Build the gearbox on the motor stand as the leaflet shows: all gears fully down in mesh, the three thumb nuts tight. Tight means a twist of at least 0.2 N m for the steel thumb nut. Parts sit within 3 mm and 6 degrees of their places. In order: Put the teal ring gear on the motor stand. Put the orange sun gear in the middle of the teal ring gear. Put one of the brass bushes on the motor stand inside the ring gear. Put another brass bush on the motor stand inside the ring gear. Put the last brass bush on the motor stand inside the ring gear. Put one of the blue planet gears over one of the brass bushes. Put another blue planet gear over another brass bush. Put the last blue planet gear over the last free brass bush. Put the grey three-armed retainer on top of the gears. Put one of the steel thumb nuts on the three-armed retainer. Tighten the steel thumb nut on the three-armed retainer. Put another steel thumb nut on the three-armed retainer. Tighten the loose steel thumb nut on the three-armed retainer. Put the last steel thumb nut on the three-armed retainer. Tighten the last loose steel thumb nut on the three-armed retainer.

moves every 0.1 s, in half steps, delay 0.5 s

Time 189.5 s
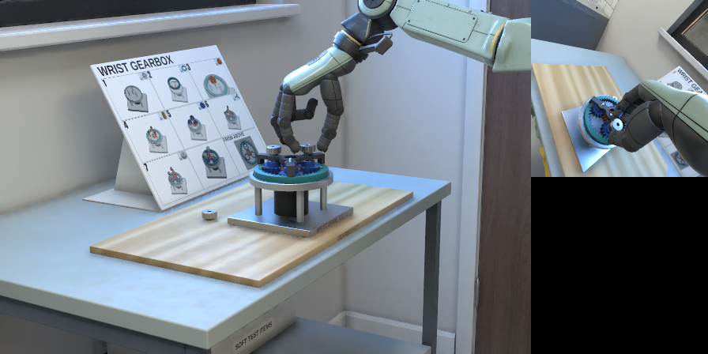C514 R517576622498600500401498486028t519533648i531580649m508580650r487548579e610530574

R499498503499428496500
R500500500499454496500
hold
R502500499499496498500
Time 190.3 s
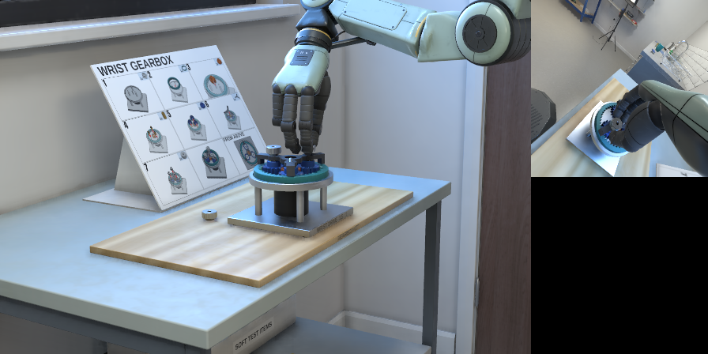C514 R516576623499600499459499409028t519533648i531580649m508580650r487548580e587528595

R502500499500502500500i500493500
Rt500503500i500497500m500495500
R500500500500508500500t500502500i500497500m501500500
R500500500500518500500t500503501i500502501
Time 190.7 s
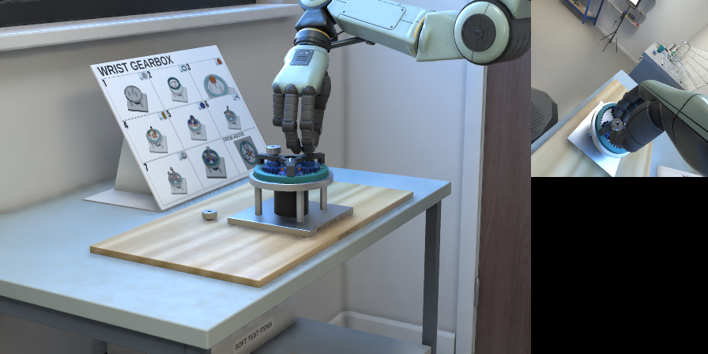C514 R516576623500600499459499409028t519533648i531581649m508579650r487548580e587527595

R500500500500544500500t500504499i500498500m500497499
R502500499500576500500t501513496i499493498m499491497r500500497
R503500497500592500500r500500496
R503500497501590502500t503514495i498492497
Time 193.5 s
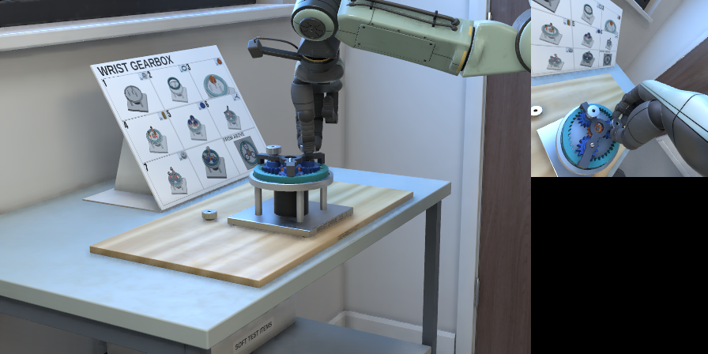C514 R517576622500600502524498597016t519538648i531575649m507571649r487552568e598530580

Rt504515496i499492498m500496499
R497500503500498500500t501506498i500497499m500498499
R497500503500496500500t500499500i500501500m500501500
R496500501500488500500
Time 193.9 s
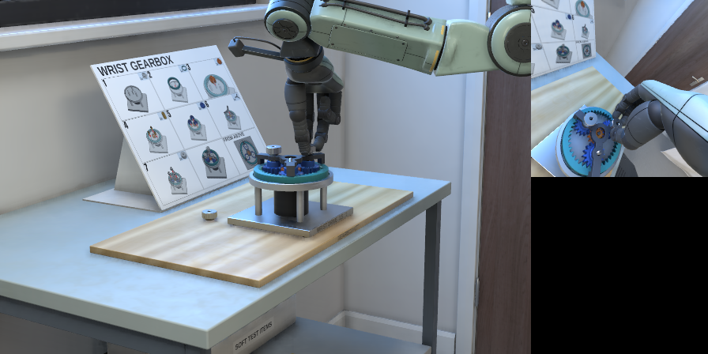C514 R517576622501600502539498592016t519538648i531575649m507572649r487552568e592530580

R496500501500478500500i500501500m500501500
R498500501500450500500t501500500i500501500m500501500
R500500500500422500500t501498500i500503500m500503500
R502500499500414500500t500497500m500503500
R502500499501420502500
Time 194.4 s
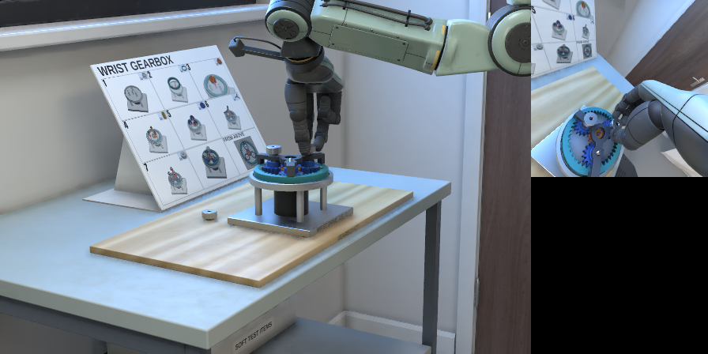C514 R517576622501600502537498593019t519536648i531576650m507572649r487552568e594530580

R503500501499428503500m500502500r500499501
R502500499499434503500i500501500m501503500r500498505
R502500499501440502500r500497508
R502500499501444502500r500497508
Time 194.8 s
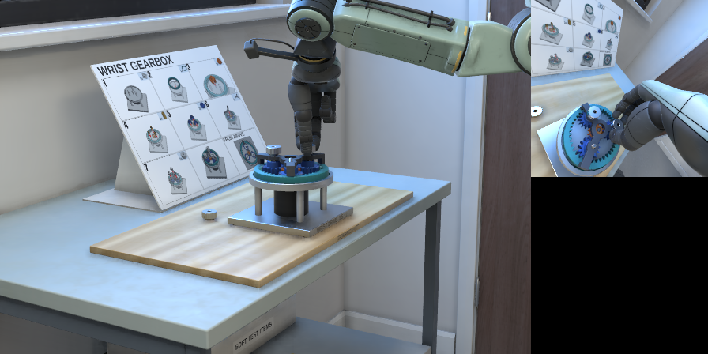C514 R516576622501600502494498600023t520534648i531578649m507575649r487552568e608530578

R501500502501448502500r500499506
R503502501500450500500r500500504
R500500500498452501500m500501500
R500500500499452503500
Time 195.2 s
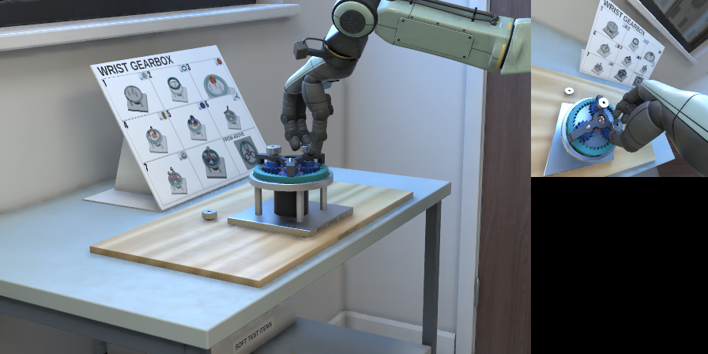C514 R516576622500600501444499583027t519533648i531579650m508579649r487550571e620529574

R501500502501450502500r500500501
R501500502500448500500
R501500502500448500500
R501500502500444500500
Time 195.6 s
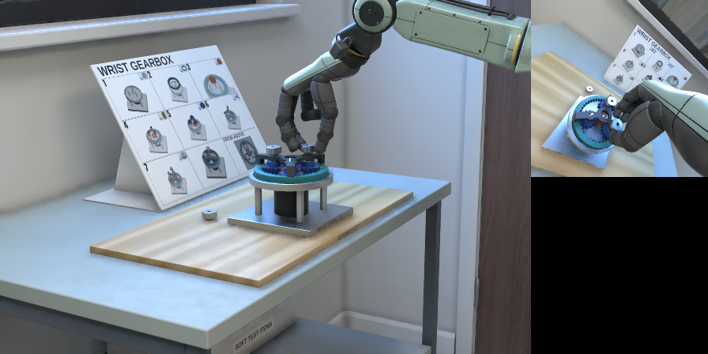C514 R517576622500600501416499555028t519533648i531580650m508580649r487549579e621529570

R501500502497440499500
R501500502497434499500
R499500503499426498500
R499502503499418498500
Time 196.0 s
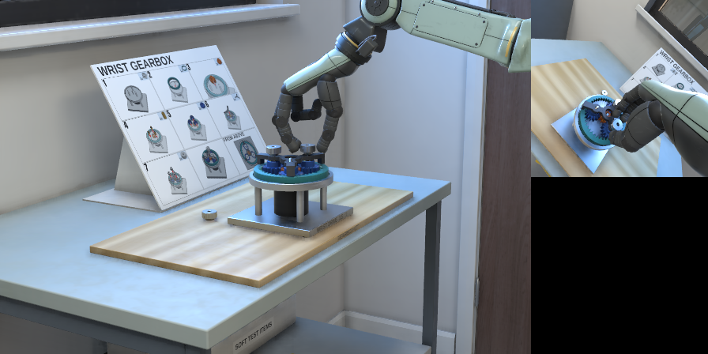C514 R517576622499600501402498519028t519533648i531580650m508580649r487549580e616529570

R501502502499408498500
R500500500499408498500
R498498501499422496500
R498498501499442496500
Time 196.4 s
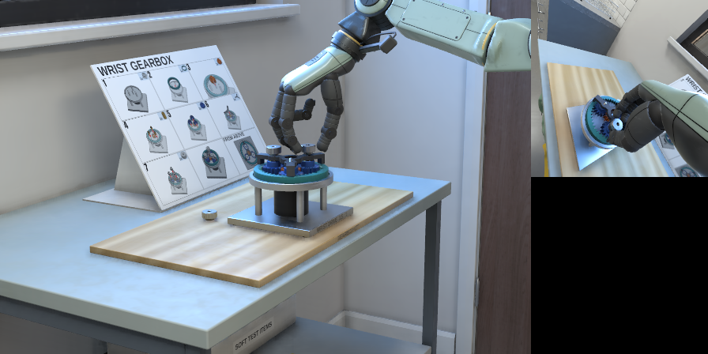C514 R517576622498600500404498472028t519533648i531580650m508580649r487549580e605530579

R500500500499470496500
hold
hold
R502498499500500500500
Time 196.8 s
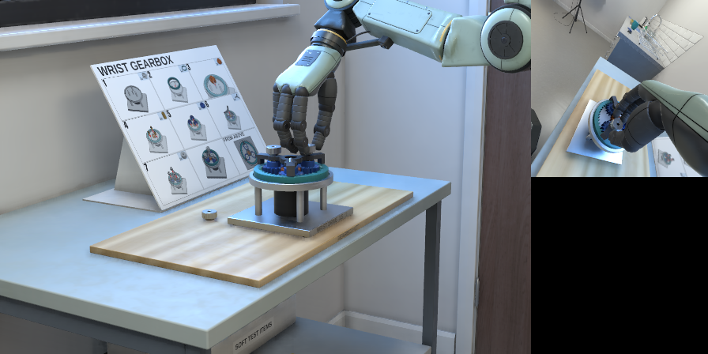C514 R516576622498600499442498418028t519533648i531580650m508580649r487549580e591528593

R500500500
hold
Rt500501500i500499500m500498500
Rt500504500i500496500m500496500
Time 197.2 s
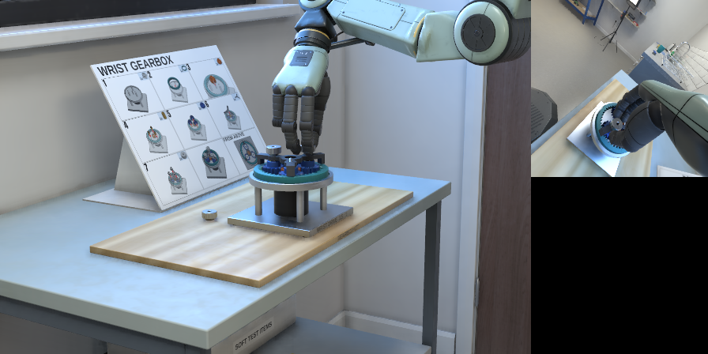C514 R516576622500600499459498409028t519533648i531580650m508580649r487549580e587527595

R500500500500502500500
Ri500496500m500496500
R500500500500504500500t500503500i500496500m500496500
R500500500500514500500t500499500i500501500m500499500
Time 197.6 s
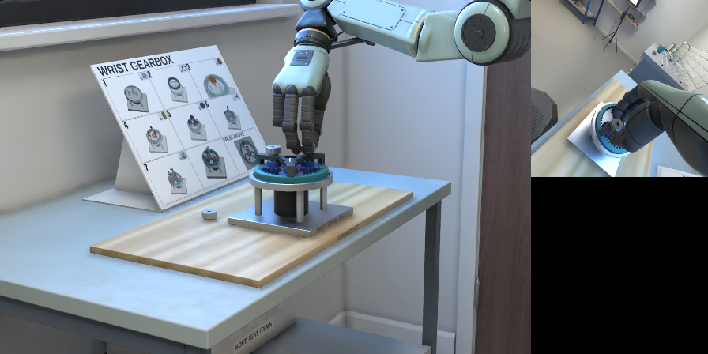C514 R516576622499600499459498409028t519533648i531580650m508580649r487549580e587527595

R501500502500530500500t501509498i499496499m500497499r500500498
R502502499500562500500t502518495i498492498m500493497r500500496
R501502497500588500500t503524492i498488496m499490495
R501500497501594502500t504524492i498488496m499490496r500500496
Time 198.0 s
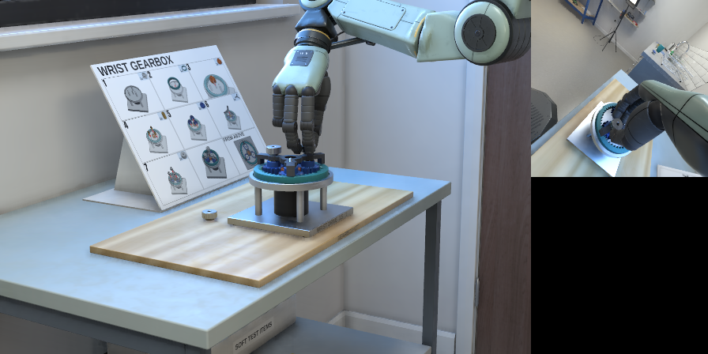C514 R516576622499600498458498409021t519536648i531576650m508576650r487549580e588528595

R501500497501588502500t504522492r500500497
R499500498503580501500t504523492i498487496m500490496r500500497
R499500498503572501500r500501497
R499500498501566502500i498488496r500501497
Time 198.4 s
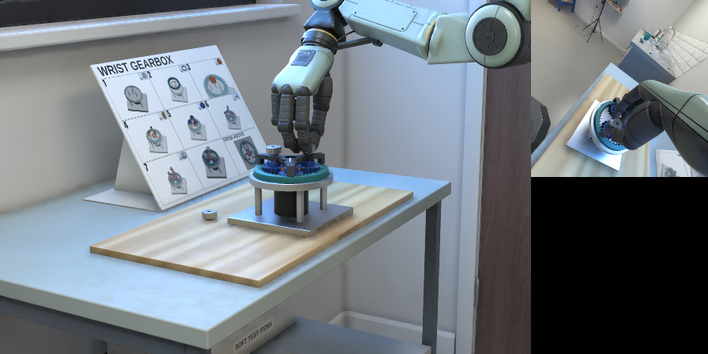C514 R516576623500600498429499429017t518538648i531575650m508574649r487549577e597530587

R499500498501560502500t505522493m500491497r500501497
R497500499502556499500t505520494i498489497m500492497r500501497
R497500499502552499500i498490497r500501497
R497500499503550501500t504519494m500493497
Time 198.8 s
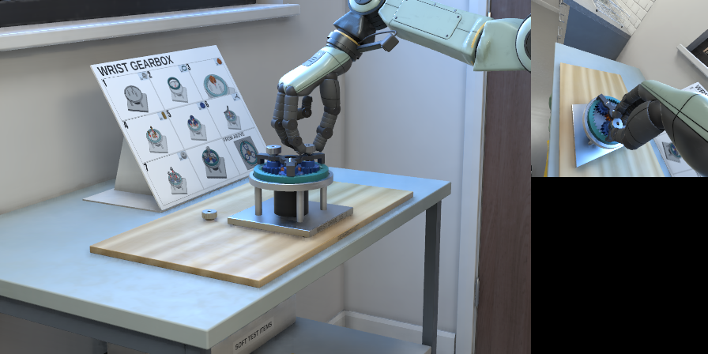C514 R517576622499600499401499486016t518539648i531574649m508573649r487549573e611530574

R497502499503550501500t504518494i498491497r500501499
R497500499500550500500t504517495m500494498
R497500499500550500500i499492498
R497502499502552499500i499492497
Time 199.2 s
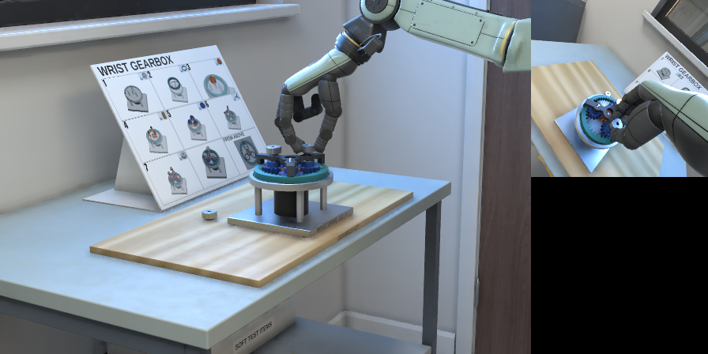C514 R517576622499600500405499530016t518538648i531574650m508573649r487550569e619529570

R497500499502554499500
R496500499500556500500t504516495
R496502499500560500500
R496500499499566498500t505517495
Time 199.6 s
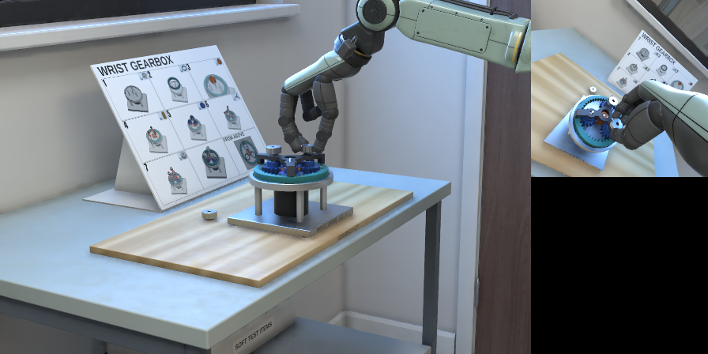C514 R517576622499600500423499563016t518538648i531574650m508573649r487551568e622529572

R496500499499574498500
R494502502501582497500
R494500502501580497500t505518494i498491497m499493497
R494500502499568498500
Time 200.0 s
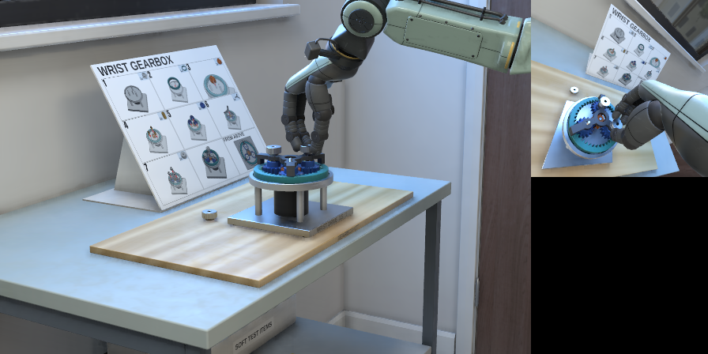C514 R517576622499600501455498589016t518538648i531574649m508573649r487551568e617530576

R494500502499548498500t505519494
R496500501499524498500t505520494
Ri499491497m500493497
Rt505521493
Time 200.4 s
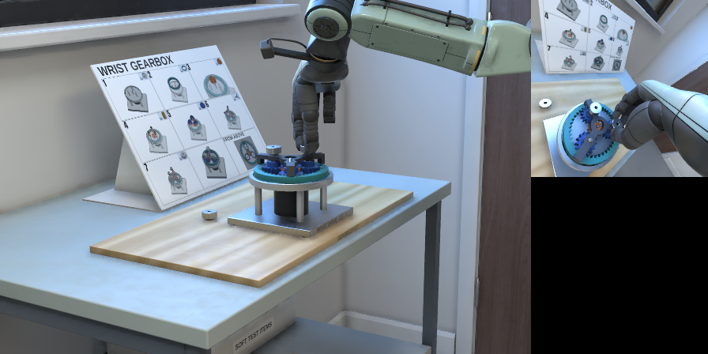C514 R517576622499600502511498599016t519538648i531574649m508573649r487551568e600530579

hold
Rt503511497i499495499m500496499
Rt500501500i500499500m500499500
R497500503500492500500t500499500i500501500m500501500
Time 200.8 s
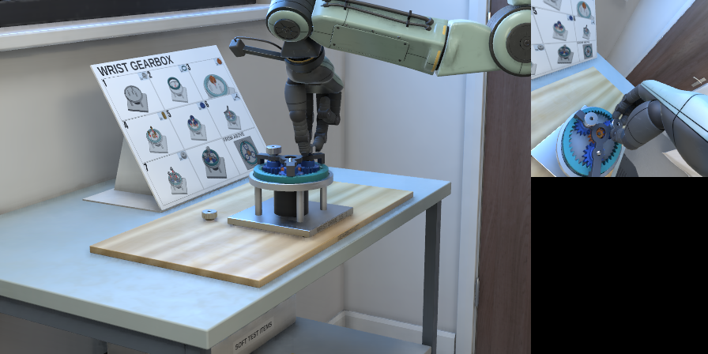C514 R516576622500600502539498592016t518538648i531574649m507573649r487551568e593530580

R497500503500482500500
R498502501500464500500t501500500i500501500m500501500
R500502500500436500500t501500500i500502500m500501500
R502500499500418500500t501498500i500503500m500503500
R504498499500418500500t500498499m500503499
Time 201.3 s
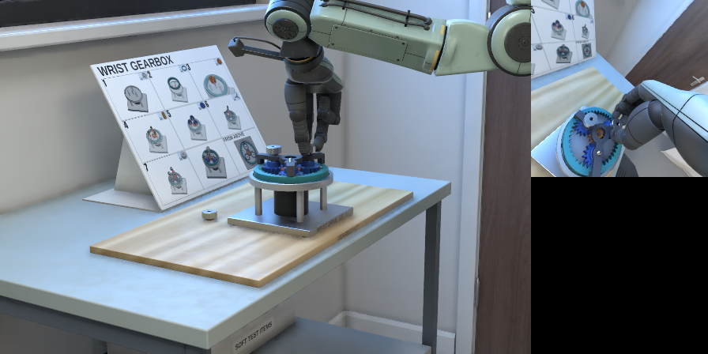C514 R516576622501600502537498593019t518536648i531574650m507573650r487551568e593530580

R504500499501424502500
R502500499501430502500t500499500i500501500m500503500r500498505
R500500500501436502500i500502501r500499506
R501500502499442503500t501499501r500499506
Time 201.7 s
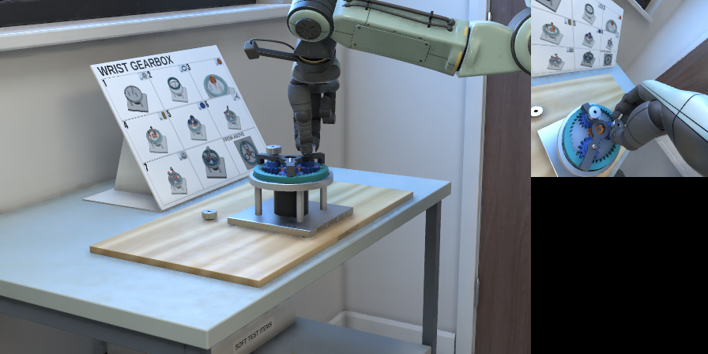C514 R516576622501600501495499600023t519534649i531576649m507576650r487551568e606530579

R503502501499448503500m501501501r500499506
R502502499501450502500r500499506
R502502499500450500500r500499505
R501500502498452501500
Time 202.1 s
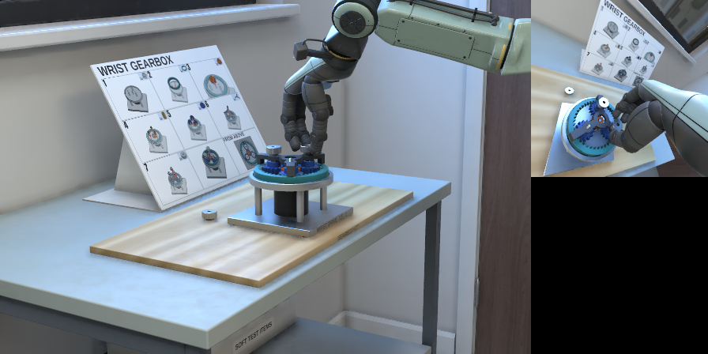C514 R516576622500600502444499583027t519533648i531578650m507579649r487550572e619529575

R501500502498452501500
R501500502501450502500
R501500502501448502500
R501500502500446500500
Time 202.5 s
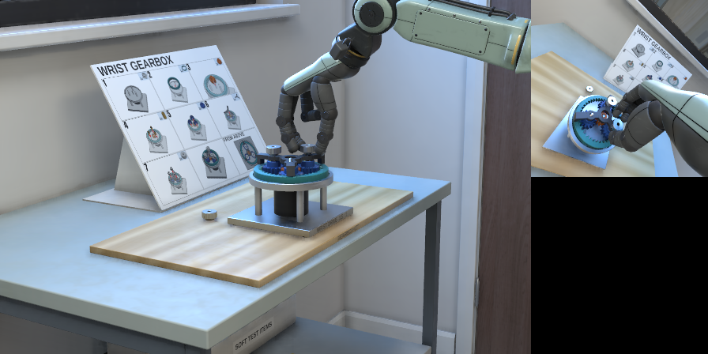C514 R517576622499600501416499555029t519532649i531580650m508580650r487549579e621529571

R501500502499442498500
R498500501497436499500
R499500503497428499500
R501500502499422498500
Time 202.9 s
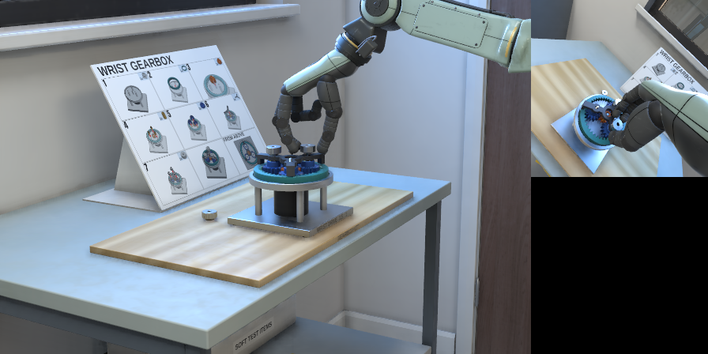C514 R517576622498600501402498519029t519532649i531580650m508580650r487549580e617529570

R501500502499414498500
R499500503499406498500
R499500503499414498500
R498500501499430496500
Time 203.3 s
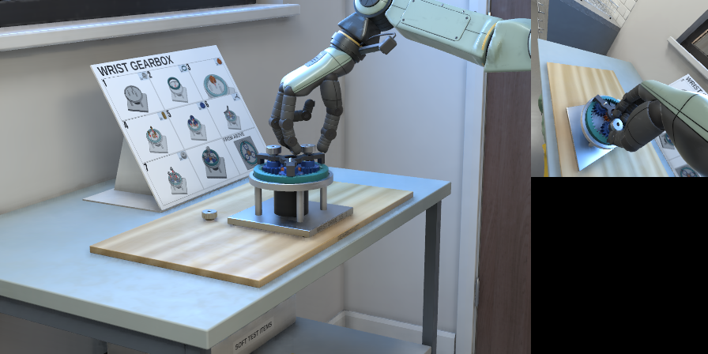C514 R517576622498600500404498471029t519532649i531580650m508580650r487549580e607530577

R500500500499456496500
hold
hold
hold
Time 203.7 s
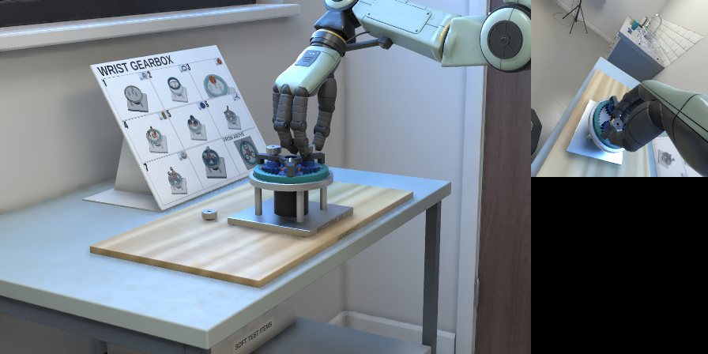C514 R516576623498600499442498418029t519532649i531580650m508580650r487549580e592529591

hold
R499500498t500503500i500496500m500497500
R499498498t500505500i500494500m500494500
R500498500498502501500t500505500i500493500
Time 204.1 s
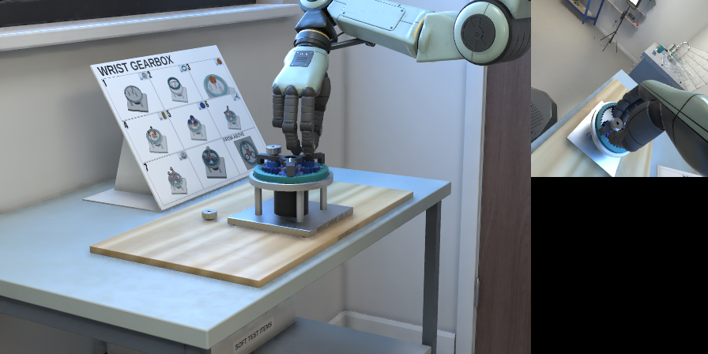C514 R517576623499600499459498409029t519532649i531580650m508580650r487549580e587527595

R500498500498504501500t500504500m500495500
R500500500500512500500t500500499m500499500
R500500500500524500500t501508498i499494498m499496498r500500498
R502500499500556500500t502516495i498491496m499492496r500500496
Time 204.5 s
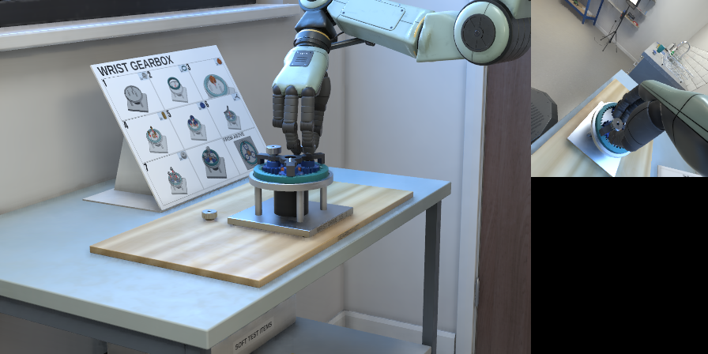C514 R516576622500600499459499409024t520534649i531576650m508578650r487549580e587527595

R502500499502584499500t502518495i498490496m499492496
R502500499502592499500r500500496
R501500497501590502500t502519494i498489497m500492497r500500497
R501500497501582502500r500500497
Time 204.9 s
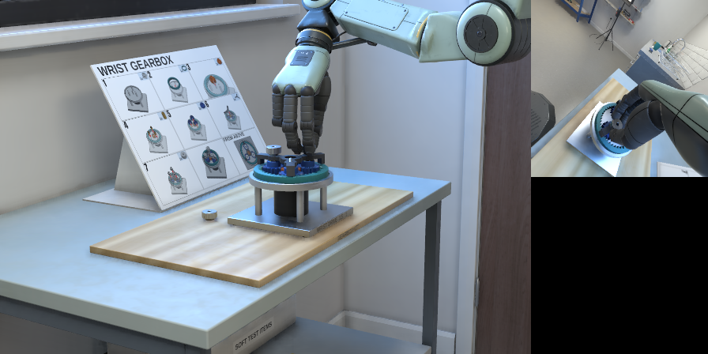C514 R516576622499600498450498413019t519536648i532574651m508574650r487549579e589528594

R501500497503572501500t503518495i498490497r500501497
R499500498503566501500
R499500498502562499500t504516495i498491497m500493497r500501497
R499500498500556500500t504514496i498492497m500494498r500501497
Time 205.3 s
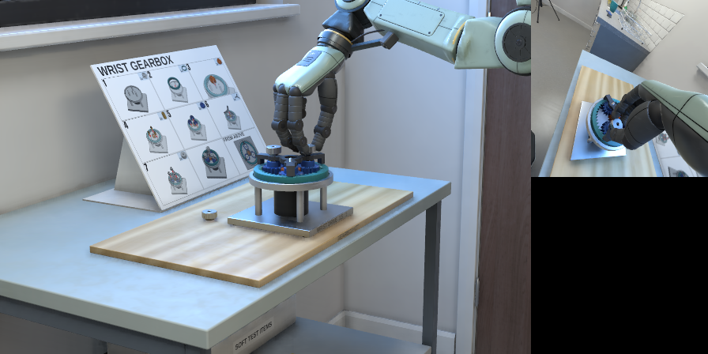C514 R517576622499600498407499462016t518538648i531573650m508573649r487549574e604530580

R499500498501554502500r500501497
R499500498502552499500t504513496m500495498
R499500498502550499500i498493498r500501498
R499500498502548499500
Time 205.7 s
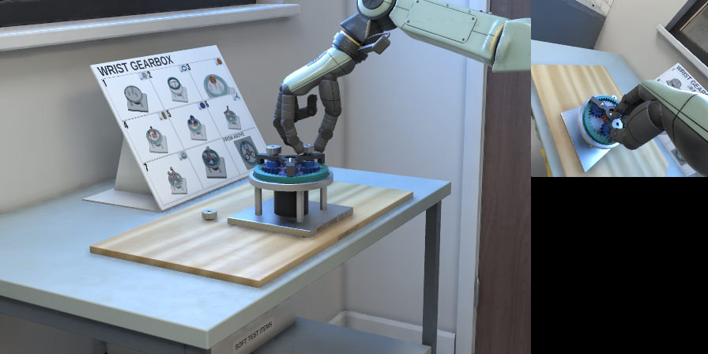C514 R517576622499600499401499513016t518538648i532572650m508573649r487550571e615530571

R499500498502548499500t503514496i498492498
R497500499500550500500
R497500499500554500500
R497500499502558499500
